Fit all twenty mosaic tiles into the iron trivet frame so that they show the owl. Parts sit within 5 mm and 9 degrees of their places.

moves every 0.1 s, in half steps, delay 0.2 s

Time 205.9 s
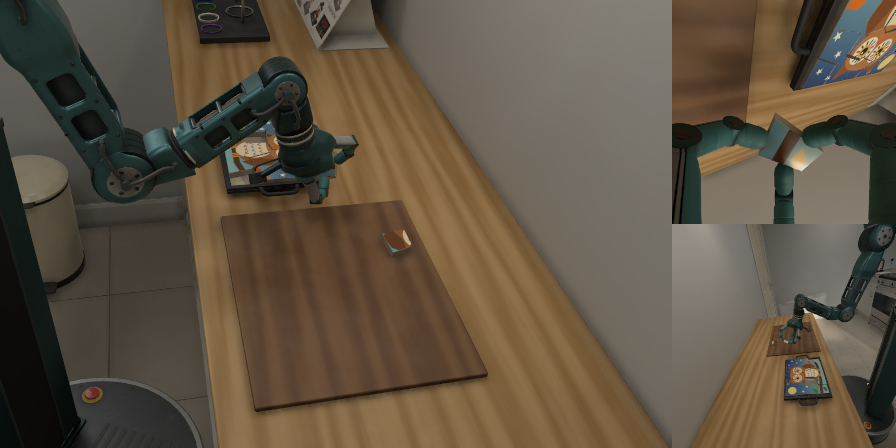C539 R507679513525571565485436576036t500475636i523514636m477513637e433653468

R444508531470402472500i487495493m513494492
R442512530468402471500i487495493m514494492
R440514529466404468500i487495492m514494491
R438518528464406467500i487495492m514494491
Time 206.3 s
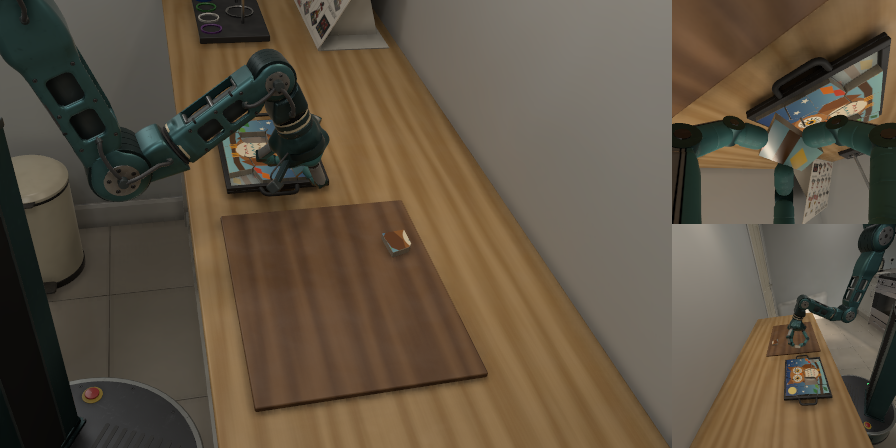C539 R494681519495583555425460553036t500475636i523514636m477513637e430654470

R435520526460408466500i487495492m514494491
R437520523459414468500i487495492m514494491
R442522519459422471500i487495492m514494491
R452522513465438476500i487495492m514495491
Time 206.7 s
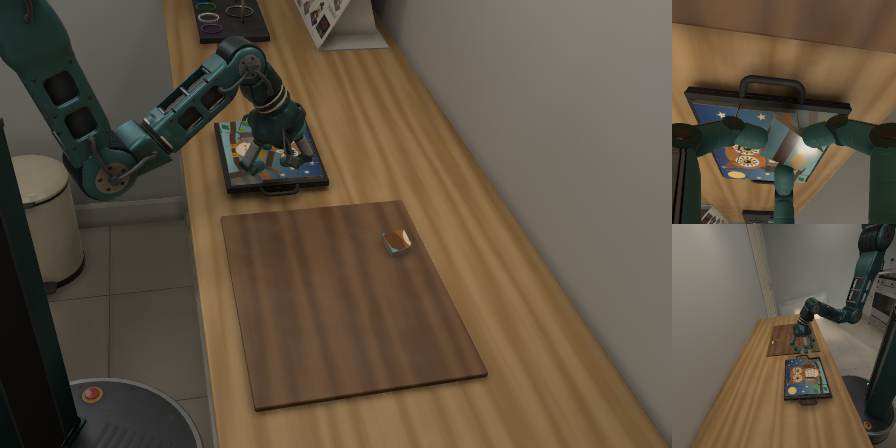C539 R481686524491597523400491499036t500475636i523514636m477513637e423655471

R464520509473454483500i487495492m514495491
R478518505482472491500i487495492m514495491
R490516501492488498500i487495492m514495491
R498512499i487495492m514495491
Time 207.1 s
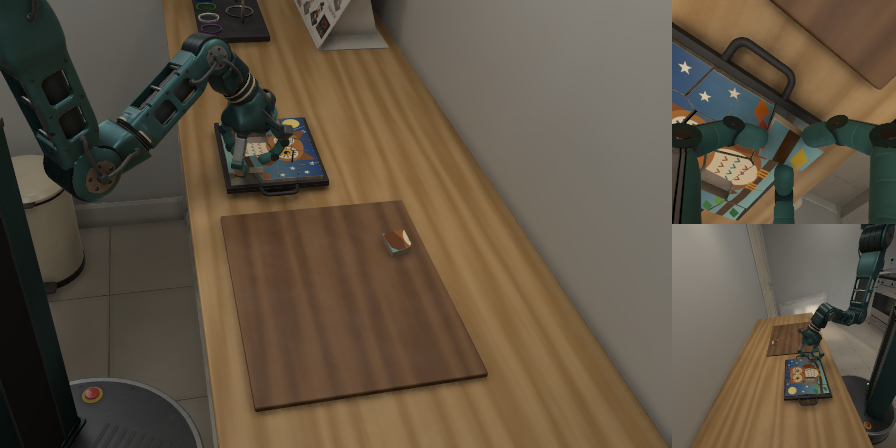C539 R473690525500600500406500465036t500475636i524514636m477513637e418656471

R501506498502500501500i487495492m514495491
R500502500i487495492m514495491
Ri487496492m514495491
Ri486496492m514495491
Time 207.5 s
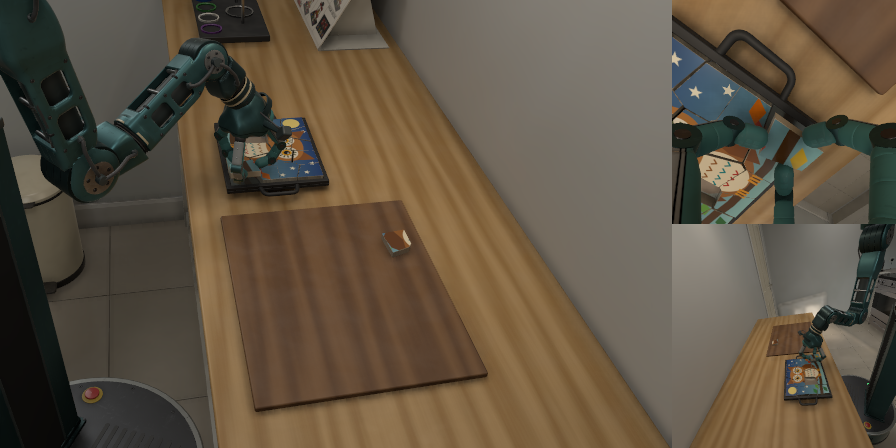C539 R473692525500600500407500463036t500475636i524514636m477513637e417656470

Ri486496492m514495491
Ri486496492m514495491
R502500501500498500500i486496492m514495491
R503502502500496500500i486496492m514495491
R503504502500496500500i486496492m514495491
R502506501500496500500i486496492m514495491
R502508501i486496492m514495491
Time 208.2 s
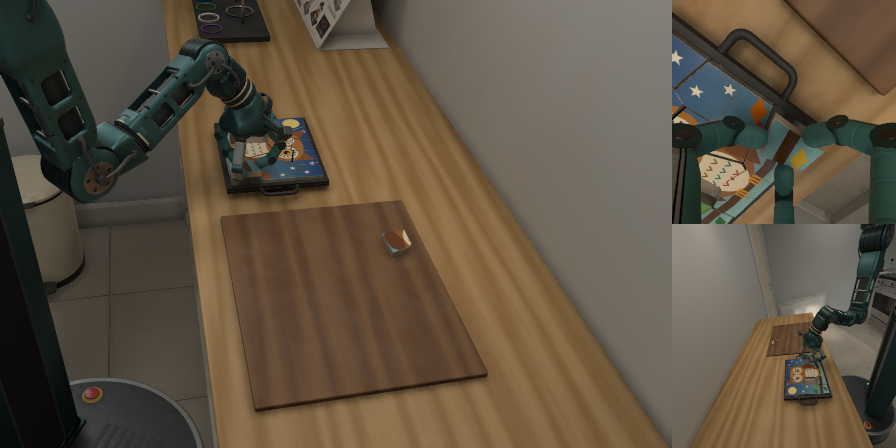C539 R473692525500600500407500462036t500475636i524514636m477513636e417656470

R500510500t500503499i486496492m514495491
R500512500503500499500i486496492m514495491
R498510499507500497500i486496492m514495491
R499508497509500496500i486496492m514495491
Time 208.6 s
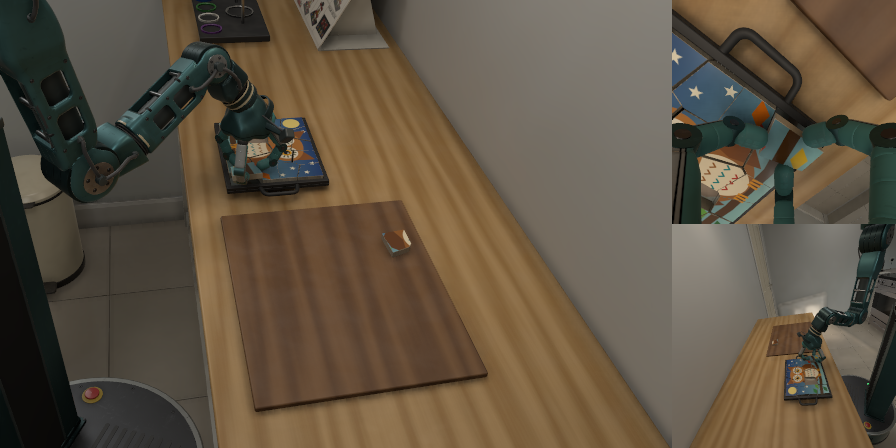C539 R474694526500600500408500460036t500475636i524514636m477513636e417656470

R499504497509500496500i486496492m514495491
R499504497508500498500t500502499i493498496m508498496
Rt500500499i499500500m501500500
Rt500499500i501500500m499500500
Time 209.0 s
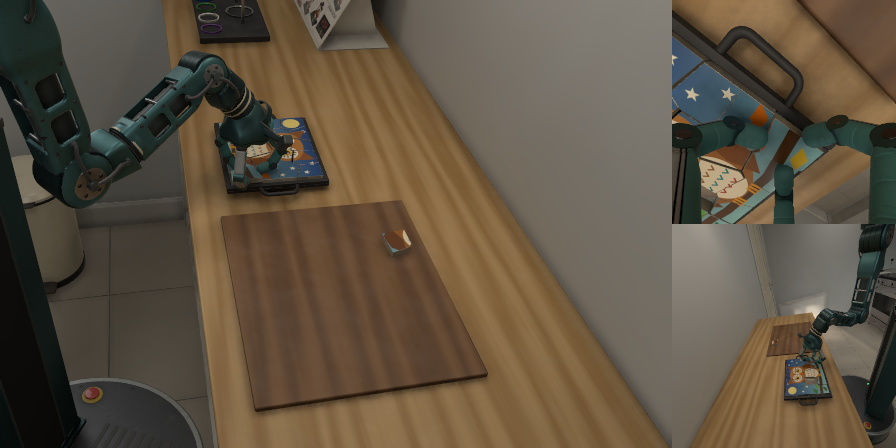C539 R473696525502600506408504460036t500475636i524514636m477513636e414657466

Rt500498500i502501500m498501500
Rt500497501i502501500m497502500
Rt500496500i503502500m497502500
Ri502501500m497502500
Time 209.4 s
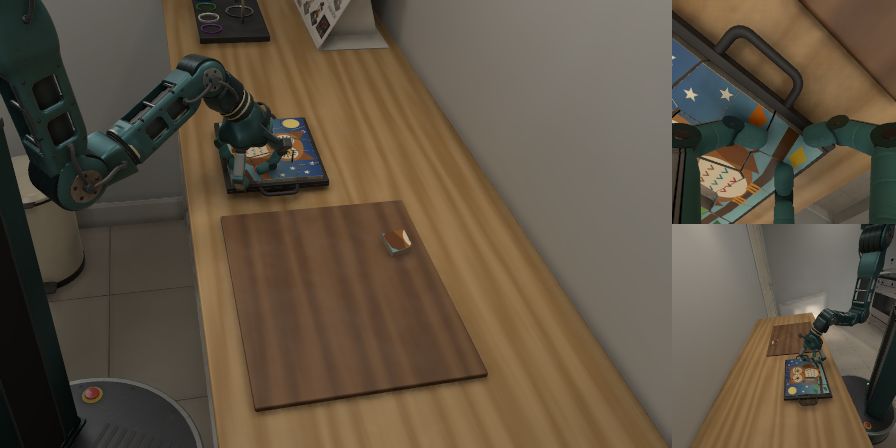C539 R473696525502600508408505461038t500474636i525514636m476514636e414657466

Rm497502500
hold
hold
hold
Rm499501501
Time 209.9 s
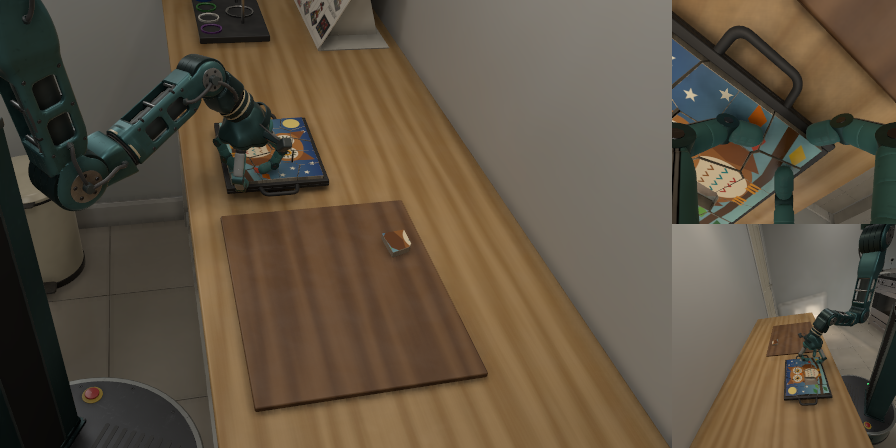C539 R473696525502600508408505461045t500470636i527515636m472516636e414657466

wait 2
R500490500
R500478500502502501500m500500501
R511466497509512508500t500499500
R523462493520528517500t500497502i502501502m499501501
R538466488532548529500t500496502i503502503m498501502
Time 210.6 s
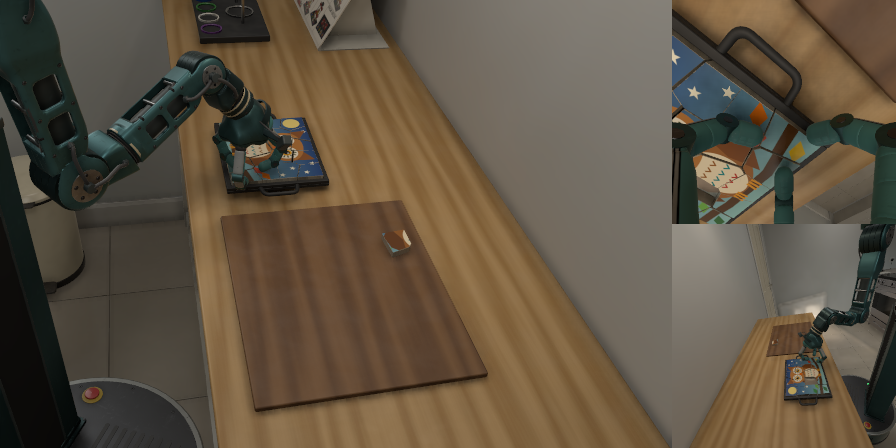C539 R473694525502600508408505461046t500470636i527515636m472516637e415657466

R547472484537564539500t500497502
R554472481540576545500
R557474479541580548500
R556478478538584549500
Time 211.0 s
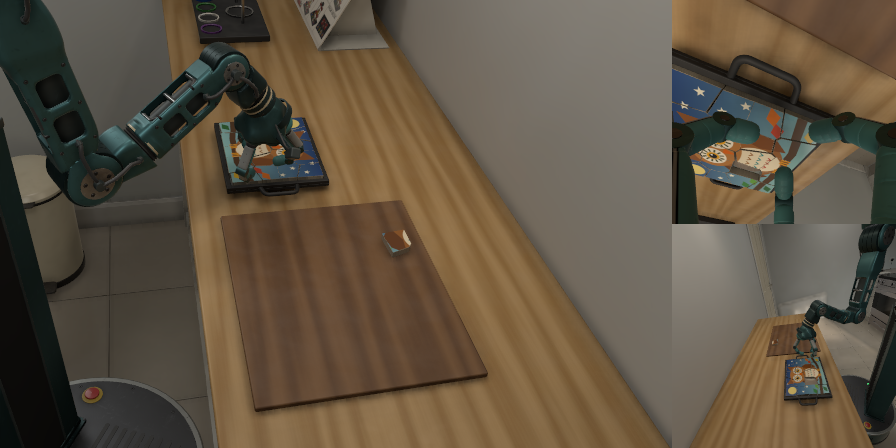C539 R481686523487593534401486498051t500467638i529517639m470517639e423656469

R552482476535588550500
R550484476531590549500
R550486476528590547500
R550490476525592543500
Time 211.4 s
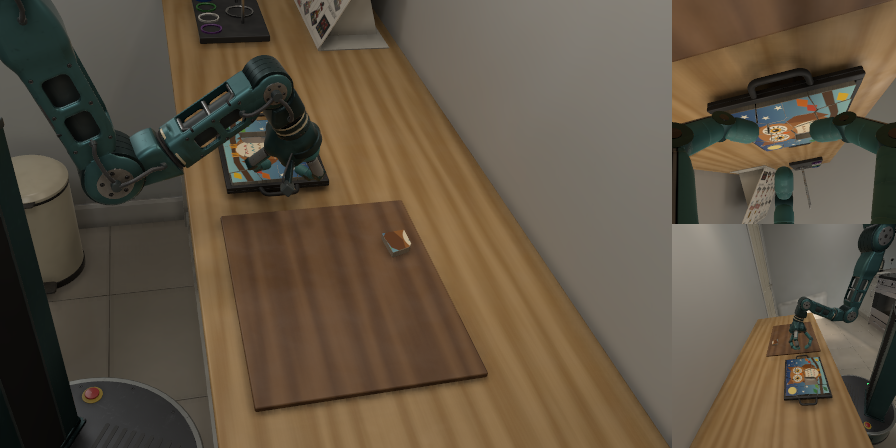C539 R493681520488574567428447545051t500467638i530517639m470517639e431654467

R547492477523594542500
R545494476522594541500
R545496476520596540500
R545498476518598539500
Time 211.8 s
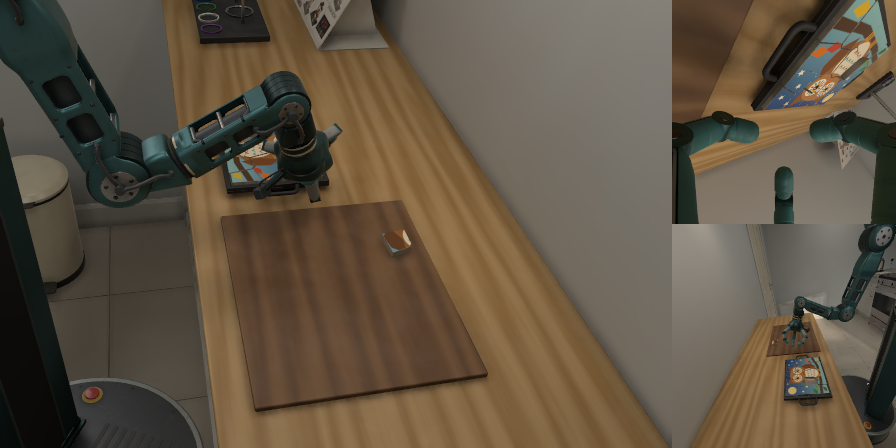C539 R503678516512561578480424562051t500467638i530517639m470517639e433654466

R544498478518598536500
R542500477519598535500
R541502476518596532500
R541504476519596530500
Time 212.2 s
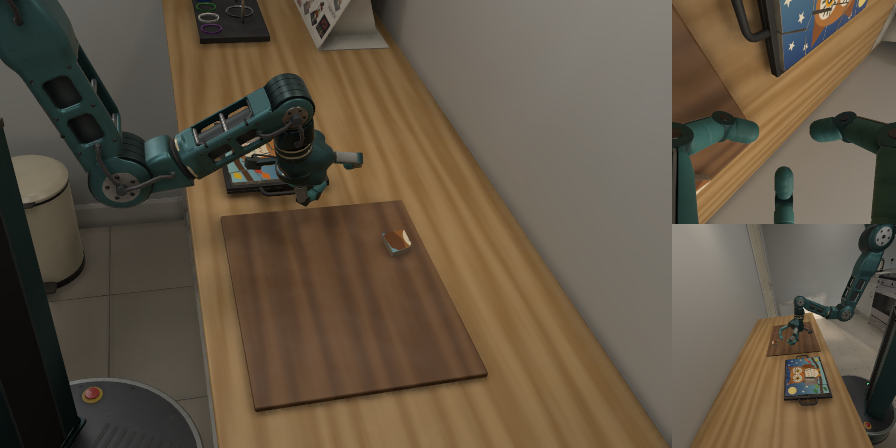C539 R514678510551560561549421537051t500467638i530517639m470517639e434653466

R543504475519598530500
R542506474522600530500
R542508474524600531500
R541510471526598530500
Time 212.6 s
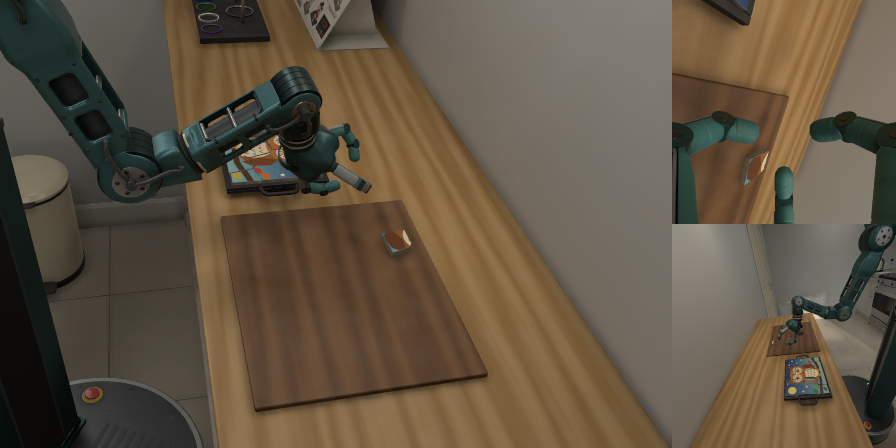C539 R524679504568568526573434481051t500467638i530517639m470517639e439651468

R541510471528598531500
R538514469531598533500
R538518469533596534500
R538522469537592536500
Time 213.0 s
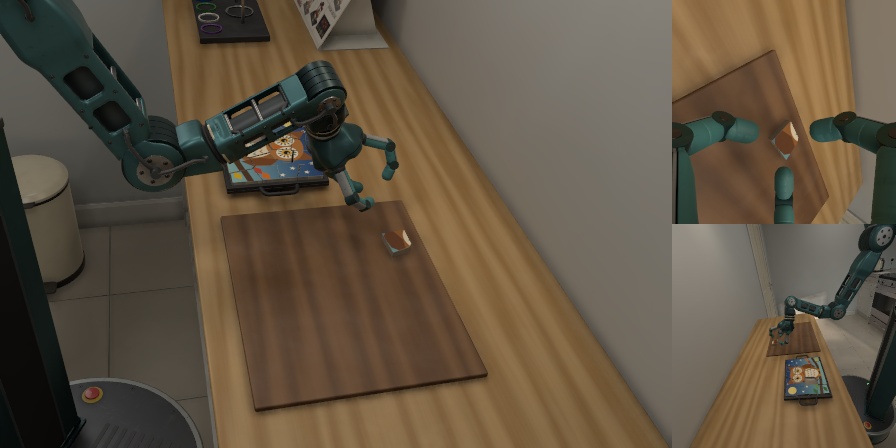C539 R532681497558582493550459424051t500467638i530517639m470517639e449646470

R537524466537590539500
R533524469536582541500
R529524471533572539500
R521522477525552532500
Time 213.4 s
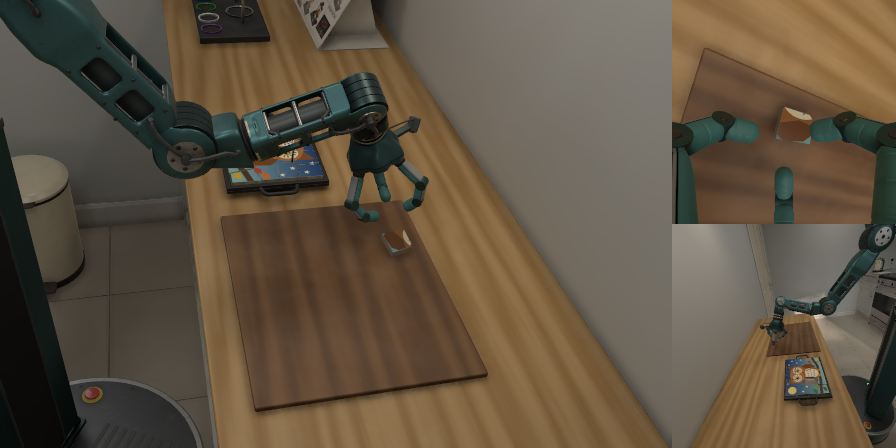C539 R539687491524596488496488401051t500467638i530517639m470517639e462638468

R511520486517534522500
R504518493510518511500
R502518497
R500514500500500500500
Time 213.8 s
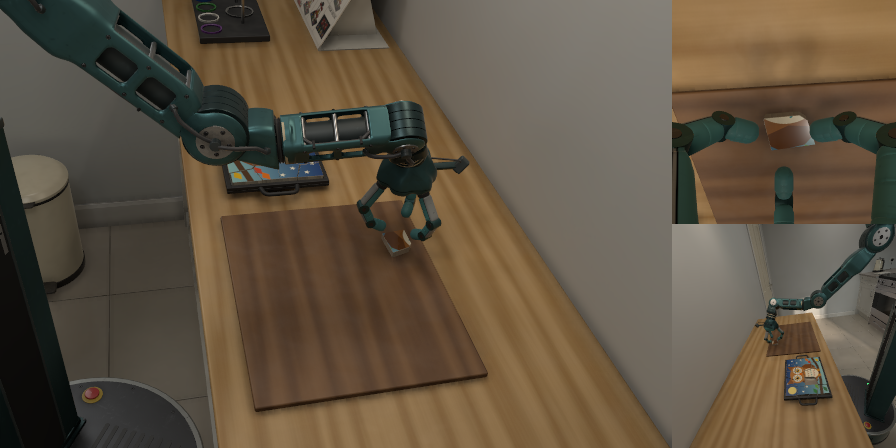C539 R543691487501600499463500407051t500467638i530517639m470517639e470631465

R499508502
R499504502
hold
hold
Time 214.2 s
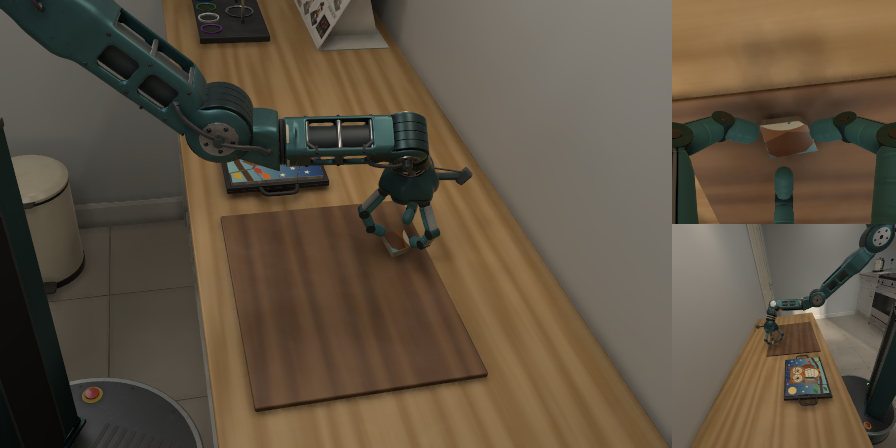C539 R543694487500600500462500408051t500467638i530517639m470517639e471630465

hold
R499510497
R499520497
R501522498
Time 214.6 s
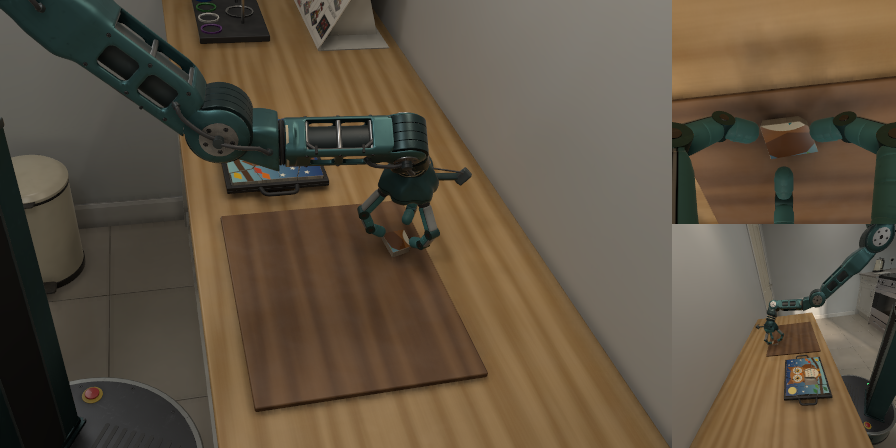C539 R543694487500600500462500407051t500467638i530517639m470517639e471630465

R500518500t500503498i498499497m503499497
R500512500t500506498i496498497m504497497
R500508500t500500499i496498498
Rt500500501i498499500m502499500
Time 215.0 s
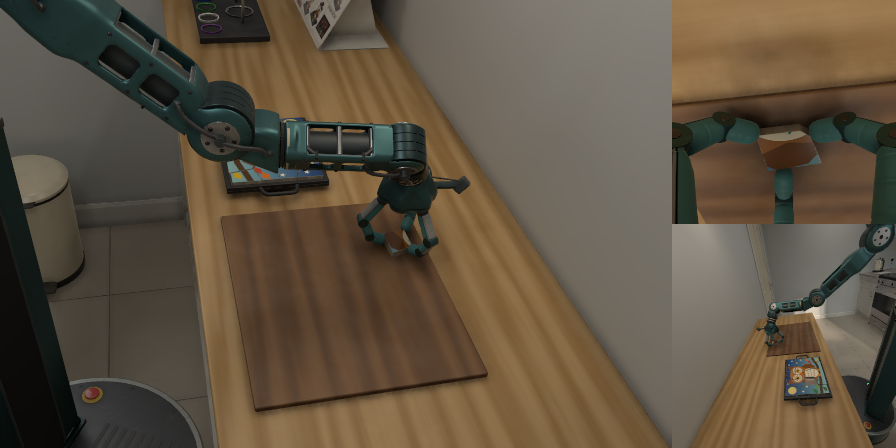C539 R543698487500600500462500408048t500468637i529516637m472516637e471630465

R498504499t500504499i493496498m507496498
Rt500508497i489494495m511494495
Rt500509497i488493495m512493495
R498502499
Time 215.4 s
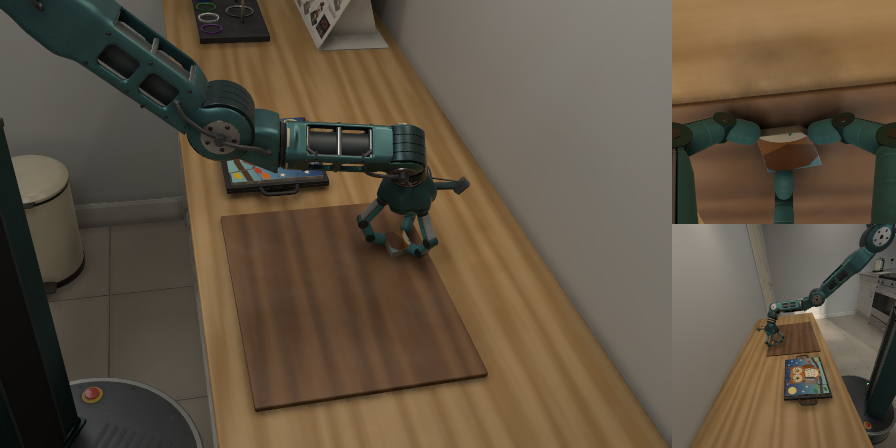C539 R543698487500600500462500408047t500469637i527516637m472516637e471629465

R498494499
R498484499i490494495
R501464505497494498500
R502448515491484492500
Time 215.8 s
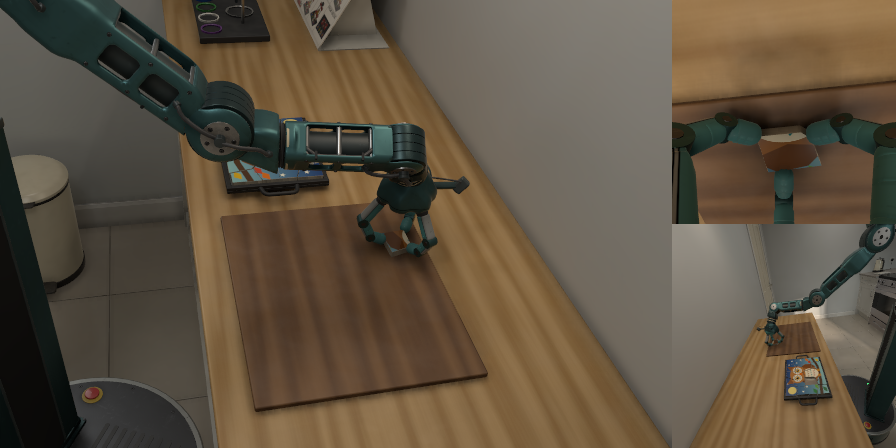C539 R543697487500600500462500407046t500469637i527515637m472516638e471630464

R505450538476462481500
R504460559461438472500
R501468575455420470500
R496474580453412474500
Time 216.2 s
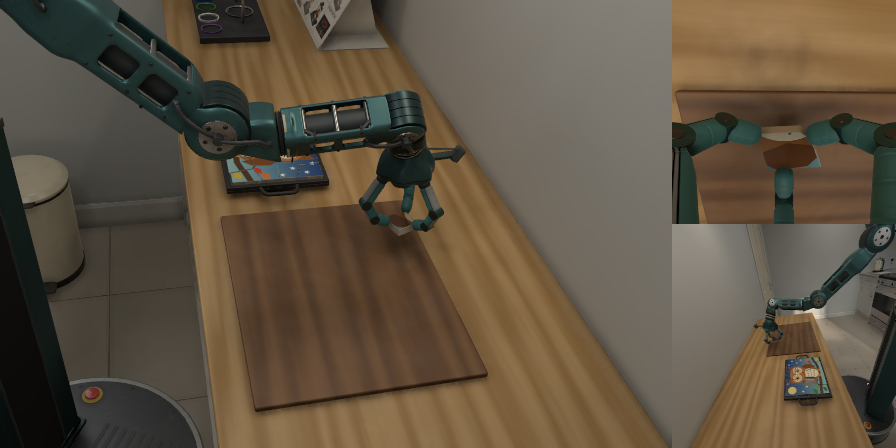C539 R544687493515598486487488402046t500469637i527515637m473516638e468632471

R490478578455408477500
R482480576458406481500
R476484574461404483500
R471486574463404487500
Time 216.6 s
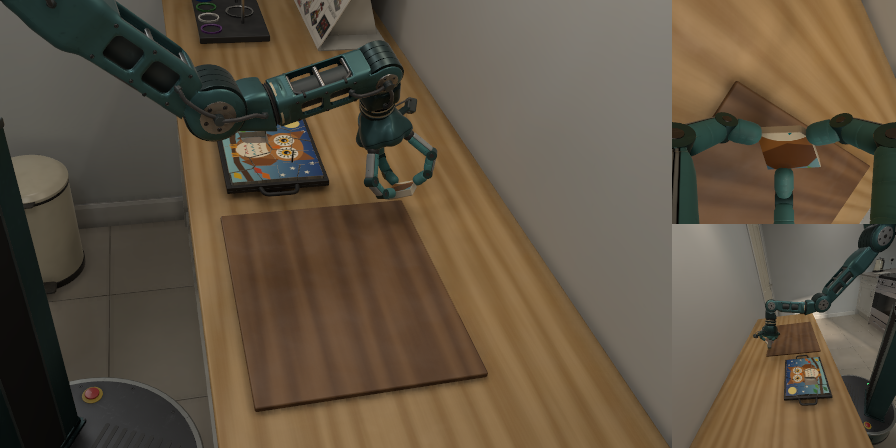C539 R543682510546586476544455422045t500469637i527515637m473516638e463633483

R464490574464402490500
R461494572466400491500
R456496569468400495500
R450496568470398496500
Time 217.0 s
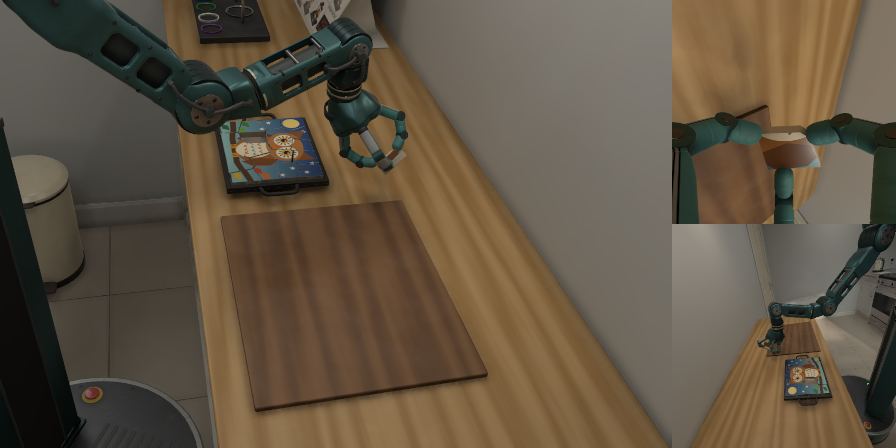C539 R536680526565576496575436482045t500469637i526515637m473516638e457635490

R443498563470398496500t500509495i491494496m511493494
R439502561470398496500
R436504559469398497500
R432504555469398497500
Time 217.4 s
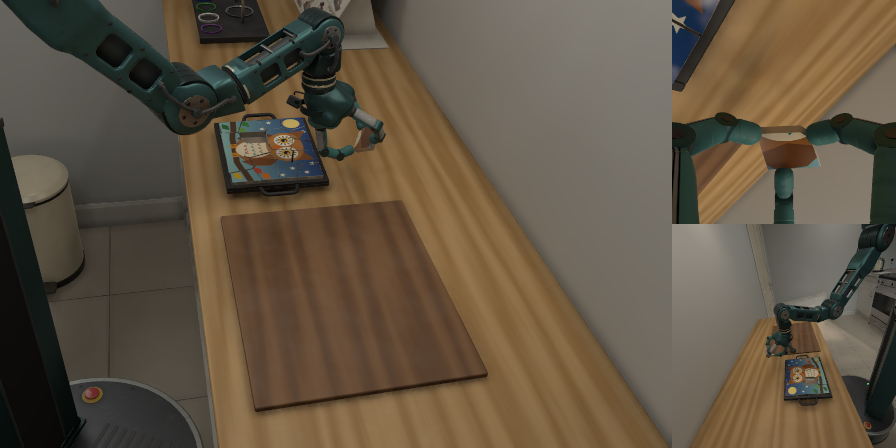C539 R524679540559576527560437550045t500469637i527515637m473516638e450638493

R428506550468400499500i491494496m511492494
R423510547466400498500i491494496m511492494
R418512542463400499500i491494496m511492494
R414516537459400498500i491494496m511492494
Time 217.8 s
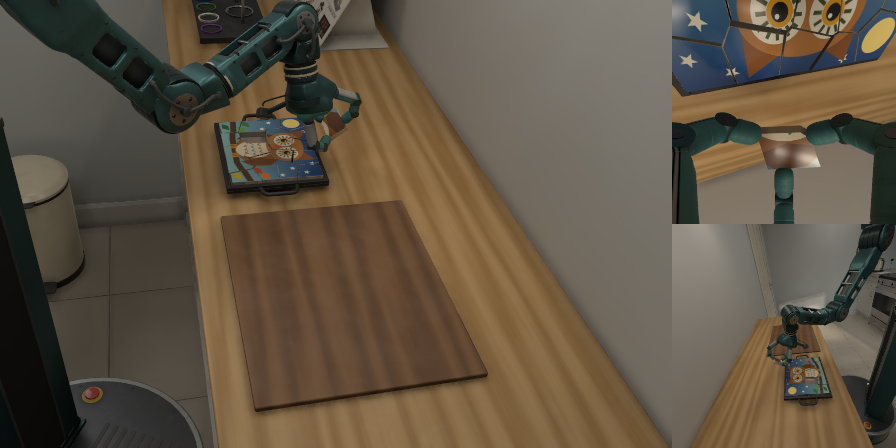C539 R510681550537583541513451586045t500469637i527515637m473516638e446640495

R413518531456404499500i491494496m510492494
R411522528453406500500i491494496m510492494
R416522519454416503500i491494496m510492494
R426522511456428504500i491494496m510492494
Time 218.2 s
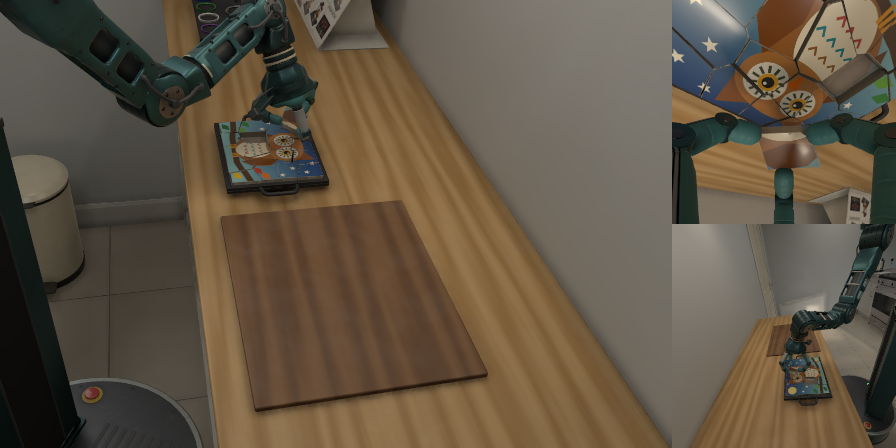C539 R488685557508596528442482579045t500469637i527515637m473516638e437640502

R443522505464446502500i491494496m510492494
R461520502474464501500i491494496m510492494
R478518501487482502500i491494496m510492494
R493514500496494502500m510492494
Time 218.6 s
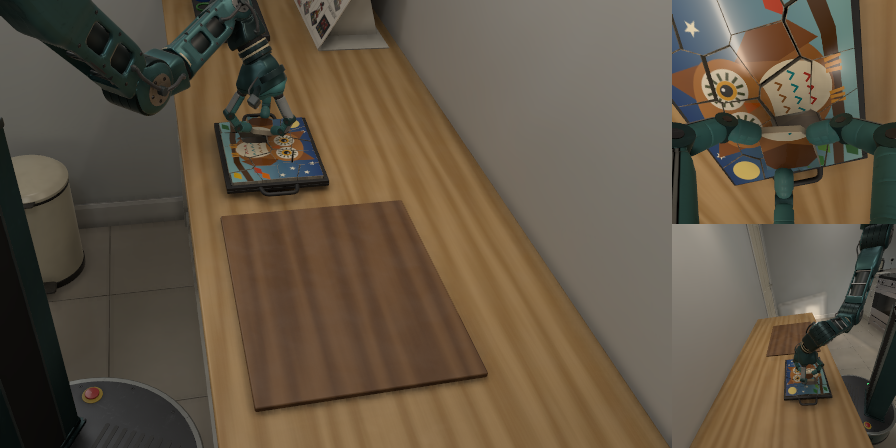C539 R476690558501600502414500551045t500469637i527515637m473516638e431639507

R498510499i491494497m510492494
Ri491494497m510492494
Ri491494496m510492494
Ri491494496m510491494
